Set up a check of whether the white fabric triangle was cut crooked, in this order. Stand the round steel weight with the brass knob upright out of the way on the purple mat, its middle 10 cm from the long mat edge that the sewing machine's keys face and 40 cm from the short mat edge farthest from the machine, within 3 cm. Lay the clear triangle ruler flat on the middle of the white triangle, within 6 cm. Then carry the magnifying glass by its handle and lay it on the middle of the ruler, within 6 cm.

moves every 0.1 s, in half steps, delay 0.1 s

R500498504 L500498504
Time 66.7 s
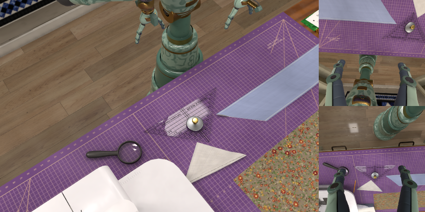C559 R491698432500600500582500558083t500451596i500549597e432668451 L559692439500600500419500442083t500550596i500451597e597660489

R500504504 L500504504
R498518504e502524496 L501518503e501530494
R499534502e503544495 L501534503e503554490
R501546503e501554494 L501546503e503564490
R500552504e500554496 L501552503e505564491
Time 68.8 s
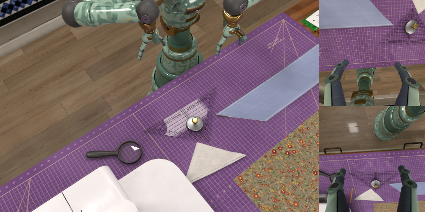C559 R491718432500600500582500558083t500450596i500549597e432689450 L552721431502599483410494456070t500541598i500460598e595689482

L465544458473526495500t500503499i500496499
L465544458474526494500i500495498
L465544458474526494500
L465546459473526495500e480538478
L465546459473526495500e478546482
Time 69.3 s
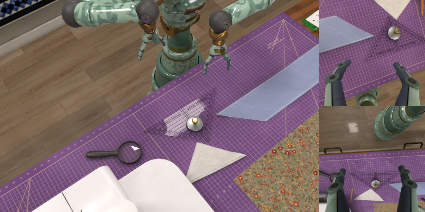C559 R491718432500600500581500558083t500450596i500549597e432690450 L543733418500592460402492482074t500543597i500458597e590697477

L465544458473526495500i500499500e477540484
L465544458473526495500
L465546459473526495500
L465544459473524495500
L468540461475522496500
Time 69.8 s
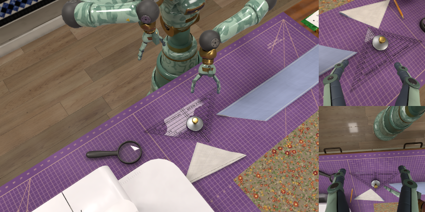C559 R491718432500600500582500558083t500450596i500549597e432690450 L533746406492579439400495507076t500543597i500457597e583707473

L475532469479520496500
L483522480486514497500
L491512491492506498500
hold
L501498503500500500500
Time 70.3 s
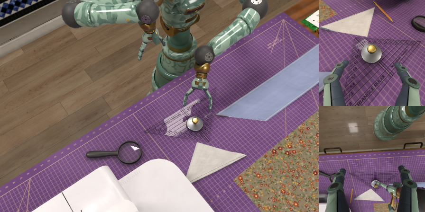C559 R491718432500600500582500558083t500450596i500549597e432690450 L527752399486571431402500520076t500543597i500457597e579711472

hold
hold
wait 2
L502498505
L501496507
L502496505
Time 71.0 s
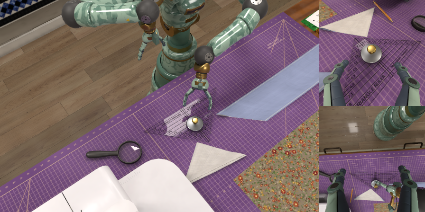C559 R491718432500600500582500558083t500450596i500549597e432690450 L528752399486571431402500520076t500543597i500457597e579711472

hold
hold
hold
L497516485t500496500i500506501
L494534468t500487501i500519502
L495540466t500495501i500508502
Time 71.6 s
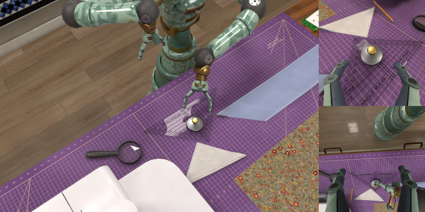C559 R491718432500600500581500558083t500450596i500549597e432690450 L527756395486571431402500520066t500539597i500462598e576714471

L496536473t500488500i500519499
L497534480t500506499i500492498
L497530487i500490498
L498516495i500486499
L500504500
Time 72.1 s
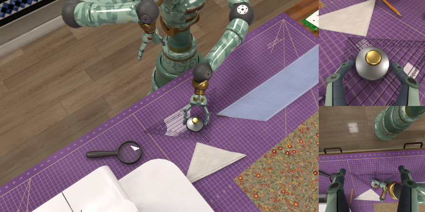C559 R491718432500600500582500558083t500450596i500549597e432690450 L526764390486571431402500520067t500540597i500462597e568719470

hold
Lt500493500i500504500
Lt500492500
Lt500495500
Li500504500
Lt500505500i500504500
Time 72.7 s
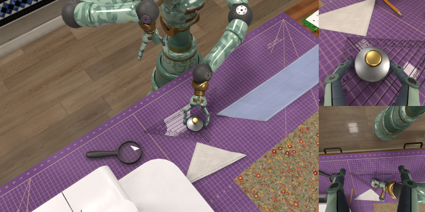C559 R491718432500600500582500558083t500450596i500549597e432690450 L526764389486571431402500520060t500537597i500466597e568719470

Li500504500
Li500504500
Li500504500
Li500505500
Lt500496500i500502500
Lt500489500i500511499
Lt500480499i500524496
Lt500474495i500535488
Lt500475495i500536487
Lt500473494i500537485
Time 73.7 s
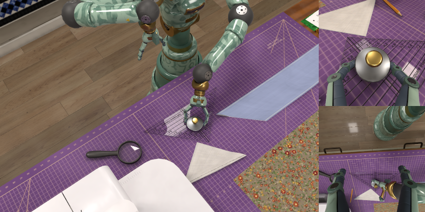C559 R491718432500600500582500558083t500450596i500549597e432690450 L526764389486571431402500520051t500533596i500471597e568719470

L500496504t500474494
L500490504
L501482503
L501474503
L500468504
L501464507
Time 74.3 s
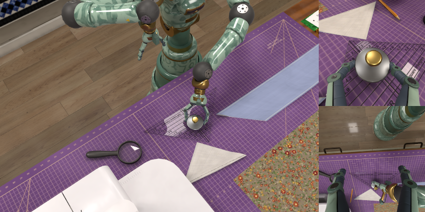C559 R491718432500600500582500558083t500450596i500549597e432690450 L526760389486571431402500520051t500532596i500471597e569716470

L502474505
L500488504
hold
hold
L516496531
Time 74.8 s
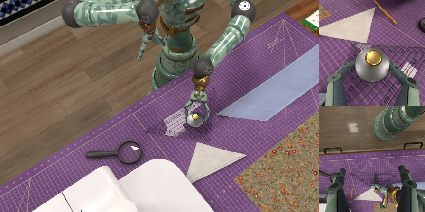C559 R491718432500600500582500558083t500450596i500549597e432690450 L526757390486571431402500520051t500532596i500471597e570715469

R503500499498500499500 L532494557
R517514484493500496500e506494492 L548494578
R532530464488500492500e514496482 L553496590
R543544446483502489500e522500471 L556494594
R552552434480502487500e530486468 L553494594
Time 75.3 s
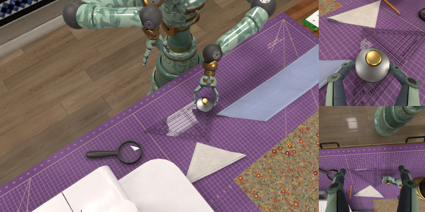C559 R497724424505600492582500557083t500450596i500549597e435689446 L538756409486571431402500520051t500532596i500471597e592713478

R556556430479502485500 L553494594
R556556430479500485500 L555496595
R555556432478500486500 L555496595
R555558432480502487500 L553496594
R556558430480502486500 L549500588
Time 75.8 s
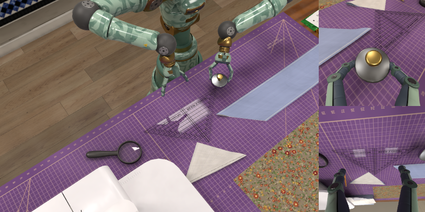C559 R512739404517595473583501556083t500450596i500549597e448680437 L553756434486571431402500520051t500532596i500471597e611713497

R554558429479502485500 L545508579e543498574
R553556431479500485500 L530524556
R551552436480500486500 L514540530
R542542449483502489500 L505540512
R530530464488502492500 L500530504
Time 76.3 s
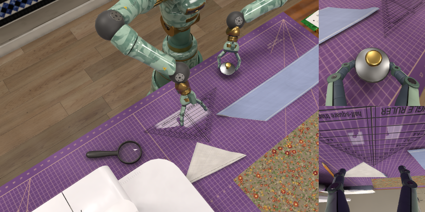C559 R526754386529586457583500556083t500450596i500549597e465682426 L560763446486571431402500520051t500532596i500471597e617717509

R515514483494500495500 L498514504
R504504497
hold
hold
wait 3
R499496506
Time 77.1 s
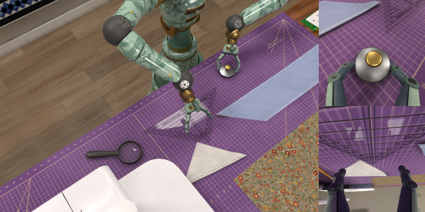C559 R528756383531584455583500556083t500450596i500549597e467684425 L560765446486571431402500520051t500532596i500471597e617719509

hold
hold
hold
R509518491 L499500502t500487499i500521496
R517538480 Lt500499500i500500501
R515542483 Lt500502500i500498500
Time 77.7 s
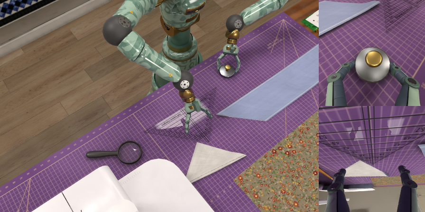C559 R530758382530584455583500556083t500450596i500549597e471686423 L560765446486571431402500520052t500533596i500470597e617719509

R506534492 L501500503t500504500i500496500
R498524504 Lt500509500i500490500
R494514512 Lt500513500i500486500
R487506520 Lt500508500i500490500
R485502526 Lt500502500
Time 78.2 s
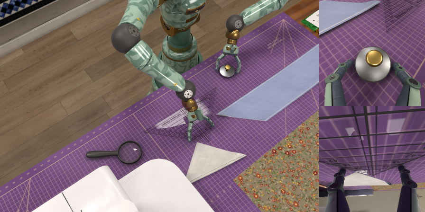C559 R530766381531584455583500556083t500450596i500549597e472690422 L560765446486571431402500520076t500545596i500458597e617719509

R480500530e487496504
R475500536e480492508
R466500550499498502500e460502513
R456500565 L499494502t500501500i500499500
R450500571500498500500 L498472504
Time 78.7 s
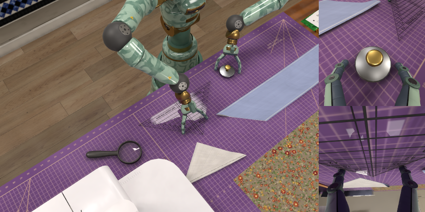C559 R523766391531584454583501556083t500450596i500551596e461690426 L560765446486571431402500520078t500545596i500456597e617719509

R449500573i500498501 L504448506
R450500571500498500500t500501501 L515430514e514442516
R451500569i500497501 L527422523
R457500563e424564560 L538428531
R466500552502498501500t500502500e431590566 L545438534
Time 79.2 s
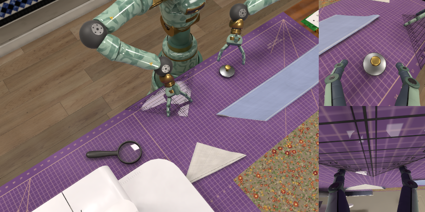C559 R511766409532583455582500557083t500450597i500550596e440701438 L564750449486571431402500520080t500546596i500455597e621705517

R482500531e459568549 L541452530
Ri500498501e489528517 L531466523
L519482512
Rt500502501
hold
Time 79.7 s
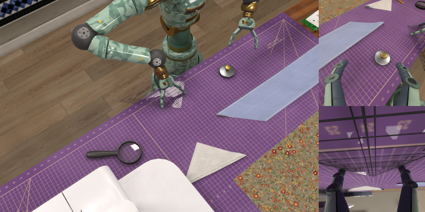C559 R508766414532584456581500558083t500450596i500549597e435711444 L572740455485571431402500520080t500546596i500455597e623699528

L499498502
R497498501
R501482498
R501466498501500498500t500505500i500494500
R492466503507504490500t500512500i500489500
R479478510514506482500i500490499
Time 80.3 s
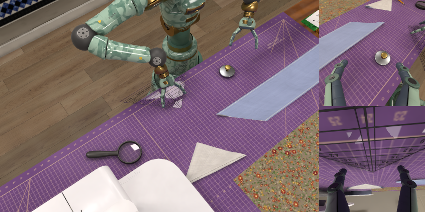C559 R508762414533584456582498558080t500454597i500545598e432717449 L572740454486571431402500520080t500546596i500455597e623699527

R473486513518508478500t500510499i500490499
R473488513522510475500t500507499i500492499
R473488513523510473500t500505500i500496500
R473486513523510473500t500503501i500490500
R474486516523510473500t500516499i500469492
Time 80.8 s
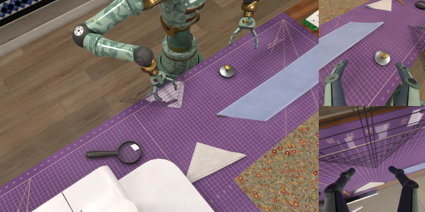C559 R501758417548582469583470548053t500468596i500532597e428730466 L572740455486571431402500520080t500546596i500455597e623699527

R474488516523510473500t500499500i500499500
R472488515522510475500t500498500i500503501
R472490515522510475500t500493500i500516502
R473492513523510473500
R472492515523510473500i500505500
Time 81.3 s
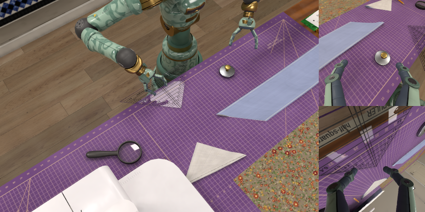C559 R494755421565574480576442530046t500469597i500527597e428736479 L572740455486571431402500520080t500546596i500455597e623699527

R466492518520510474500
R460492522520510474500
R453496526523510473500
R451500526523510473500
R449504525522510475500
